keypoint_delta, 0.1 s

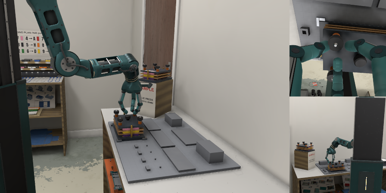R -54 328 1047, -1 100 0, -16 -1 -99, 30, tips 0 -23 152, 20 12 152, -21 12 153. Base. Camera 425, 1 24 97, 100 -3 0

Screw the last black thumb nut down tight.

R520498495505501505503501497t500498501i501500500m500500500 B500500500
